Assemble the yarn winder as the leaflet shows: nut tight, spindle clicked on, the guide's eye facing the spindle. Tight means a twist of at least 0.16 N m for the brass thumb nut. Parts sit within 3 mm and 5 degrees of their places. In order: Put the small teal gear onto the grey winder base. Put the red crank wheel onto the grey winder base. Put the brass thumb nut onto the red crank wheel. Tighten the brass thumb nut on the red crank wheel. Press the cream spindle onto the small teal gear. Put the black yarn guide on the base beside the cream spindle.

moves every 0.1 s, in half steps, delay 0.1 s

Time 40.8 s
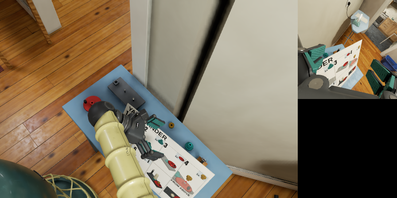C564 R517712312581556480490480402112e512647215

hold
R499496502
R499490502e500490500
R500482500e500480500
R498472499e500472500
R498464499e500466500
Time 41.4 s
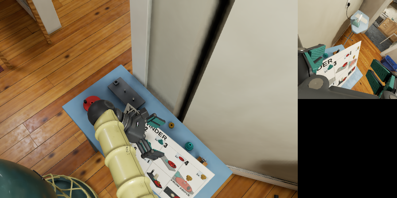C564 R517708312581556480490480402112e511644215

R499456502e498460499
R499448502e497456497
R499450502e497456497
R498456499e500458500
R500458500e500458500
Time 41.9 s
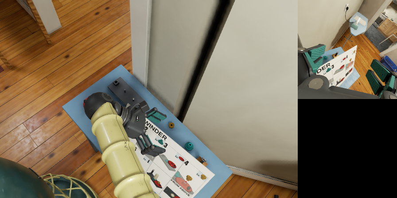C564 R517695312581556480490481402112e511632214

R500456500e500458500
R499456502e500458500
R497460500e500458500
R500462500e502460501
R500460500e500458500
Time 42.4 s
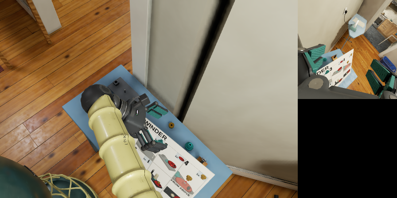C564 R517684312581556480490481402112e511621214

R499456502e500458500
R497458500e500458500
R497458500e500458500
R500460500e500458500
R500458500e500458500
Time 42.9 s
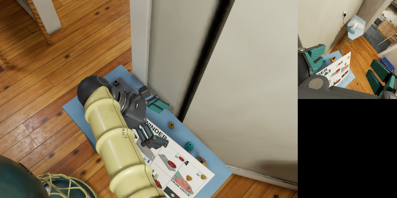C564 R517673312581556480490481402112e511609214

R499456502e500458500
R499456502e500458500
R500458500e500458500
R500458500e500458500
R497460500e500458500
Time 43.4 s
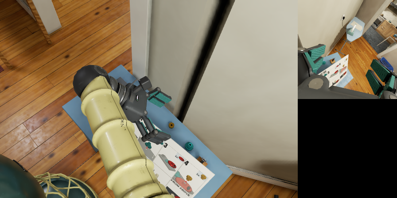C564 R517661312581556480490481402112e511598214

R497462500e502460501
R499458502e500458500
R500458500e500458500
R500460500e502458501
R500466500e505460504
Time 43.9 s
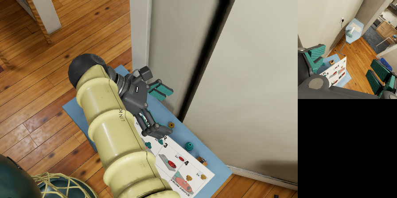C564 R517650312581556480490481402112e511587214

R499476502e505468504
R499486502e502482501
hold
hold
hold
hold
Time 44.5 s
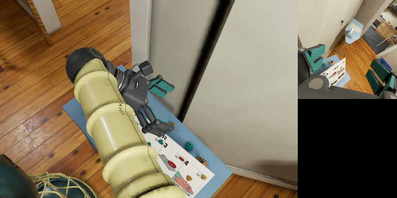C564 R517647312581556480490481402112e512582215

R519504515500498500460
R541514529502498501460
R560536537502502504460e529524524
R572558536502504507460e540536530
R570576531504506508476e540538530
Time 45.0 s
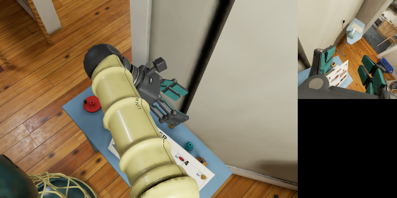C564 R529654319578559480489481402060e517587220

R563584524504510508500e539540532
R557588518506514508500e539542535
R553592515506516508500e536542535
R547598512506516508500e535542536
R544600510508518506500e534544538
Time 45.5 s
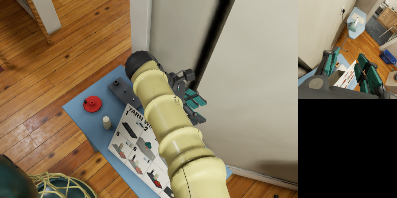C564 R545678324570566473477485404052e527598229

R539602509508520506500e532546539
R535602508508520506500e531548538
R531604507508522506500e530550540
R527606504509524505500e530552540
R523606503507524504500e527554543
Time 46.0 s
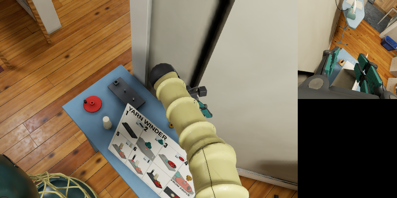C564 R555707326560571464458489410052e535611241

R520604504507524504500e525556542
R515604504509524502500e524556540
R513606503509524502500e522556539
R512608502509524502500e520558539
R509606502507526501500e518560538
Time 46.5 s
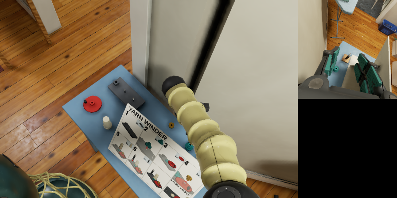C564 R559736327549575456438494422052e542626253

R506606502508526499500e518564535
R503606503508524499500e515562535
R502602501508522499500e512560533
R500592500507520501500e509556530
R498572499506514499500e508546519
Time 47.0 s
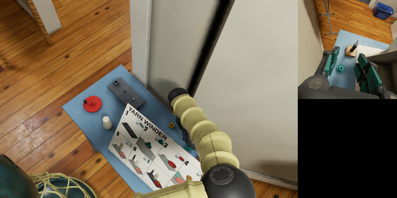C564 R561764328538578450422499438052e545643263

R498552499504508498500
R498526499503504500500
hold
hold
hold
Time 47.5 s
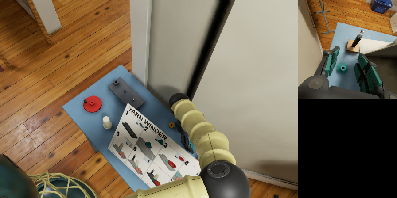C564 R561771327537579450419500441052e546647265

hold
hold
R496516505
R496534507500500500485
R498540506e500526518
R499534504e502526510
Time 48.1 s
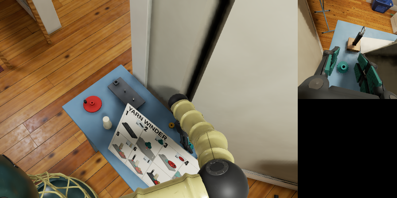C564 R560776328536579450419500441052e546651268

R498528499
R498520499
R497510500
hold
R500498500
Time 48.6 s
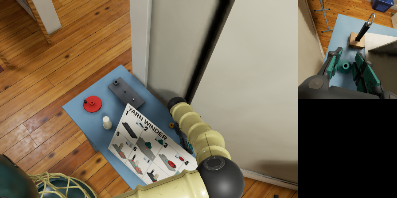C564 R560782329537579450419500441037e546654270

R500498500500500500475
hold
hold
R500500500
hold
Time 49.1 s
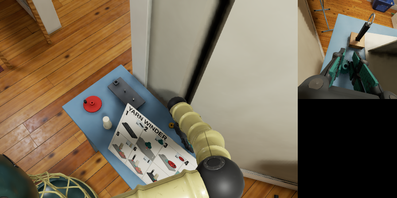C564 R560782329537579450420500441021e546654270

hold
R495476506500494500500
R489452514500488500500
R469438534500480500500e492460501
R454436553500474500500e486460517
R443440567498474499500e480462538
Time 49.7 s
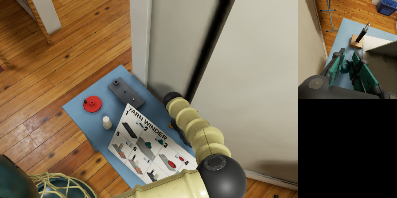C564 R555770335543579457429500430021e544646271

R436446572498474499500e476464545
R434454570500474500500e473468548
R434456570500474500500e473470548
R430458572500474500500e472474550
R429462574500472500500e469472550
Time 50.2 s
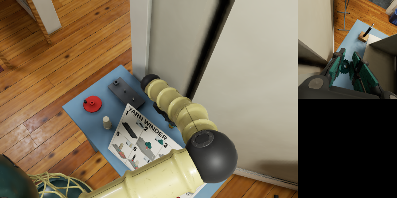C564 R537757354553578468448500415021e537637284

R428466573500472500500e468478551
R426468571500474500500e467476550
R426472568502474501500e465482552
R425472570500472500500e464482550
R425476570500470500500e463486552
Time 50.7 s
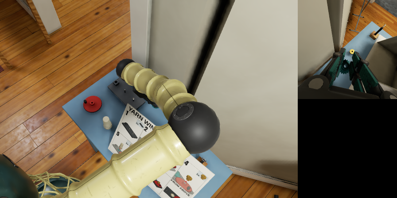C564 R517749374559578482472500404021e527631298

R422482570500470500500e460486552
R419488571502470501500e460494552
R419498568500468500500e458498554
R420512566500466500500e460508555
R422528563502466501500e463518555
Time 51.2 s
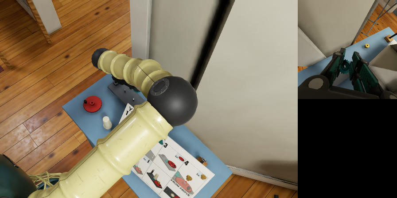C564 R496747393562578500501499400021e516630314

R434552552502468501500e469532550
R448570538502470501500e476544545
R469576522502478501500e488548534
R485568511502486501500e494540523
R496550502e499534514
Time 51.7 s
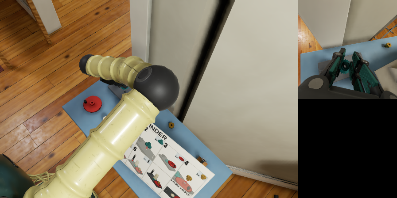C564 R484764402560579514523500403021e510641325

R498532499500498500500e502524507
R501514498
hold
R498500499
hold
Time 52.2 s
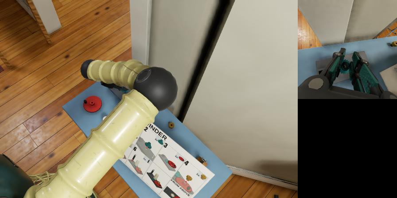C564 R484769402560579515524500403021e510644326

hold
R500504500
R500508500
R500510500
R500512500
R500514500
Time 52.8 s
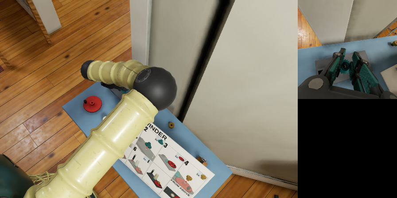C564 R484770402560579515524500403021e509645327

R500512500
R500508500
hold
hold
hold
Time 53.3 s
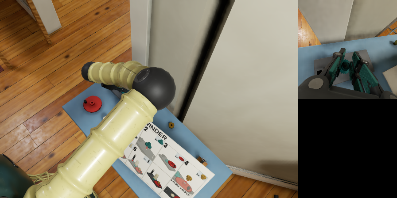C564 R484773402560579515524500403021e509646328

hold
R498512499
R498526499e502522504
R500528500
R500520500500500500516
R498508499
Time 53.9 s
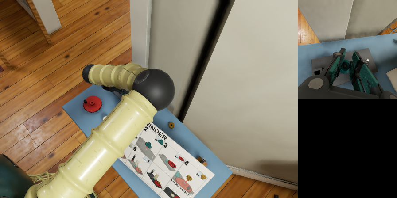C564 R484778402560579515524500403024e509650329

hold
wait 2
R500500500
hold
hold
R499476502
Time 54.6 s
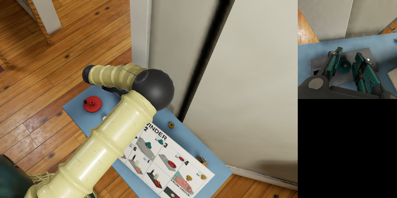C564 R484778402560578515524500403037e509650329

R496450499500498500511e504462485
R478430492499494502500e505452481
R459430484499492502500e500452484
R431452474500490500500e483462502
R407482468500486500500e472480518
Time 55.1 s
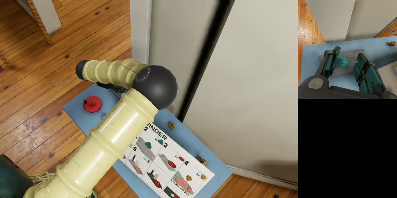C564 R475763399559579519530500405048e508639326

R395506463499484502500e465498530
R397518465499486502500e462510536
R403530464499488502500e457522543
R410534468499488502500e459526541
R432534475499490502500e469526531
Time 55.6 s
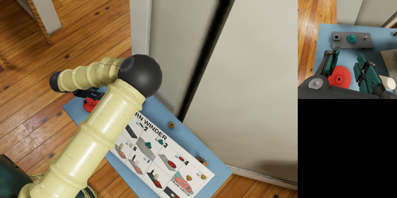C564 R448768389555580526542500409048e498642336

R459530484500492500500e479522522
R481520492e490514512
hold
hold
R498498499
R498502499500500500486
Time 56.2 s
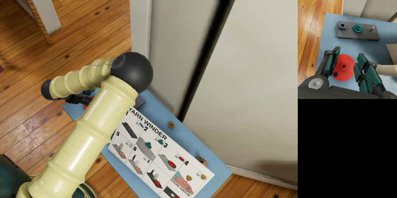C564 R443772387554580528545500411048e495645339

R500516500
R500532500
R499538502e497532510
R499534502e498532509
R501528498e501524506
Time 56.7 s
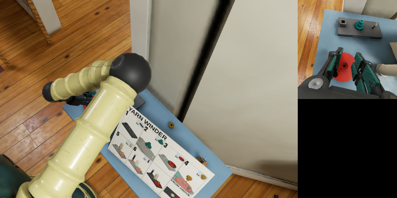C564 R442779387554580528545500411034e494651341

R500520497
R498510499
hold
hold
R500500500500500500476
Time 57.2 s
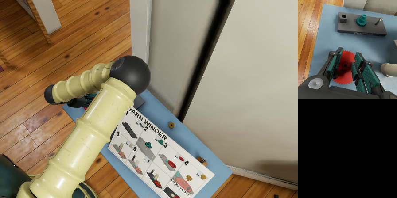C564 R442782387554580528545500411034e493653342

hold
hold
hold
hold
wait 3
R506476499500502500500
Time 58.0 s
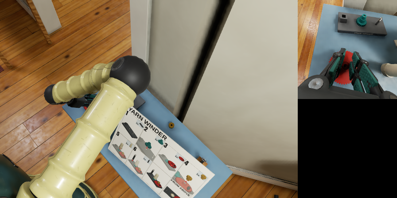C564 R443783387554580528545500411021e493653342

R516452500500504500500e515462481
R543438501499510502500e531454466
R570440503500514500500e546452453
R591452505500516500500e552458447
R601466506498516499500e552468447
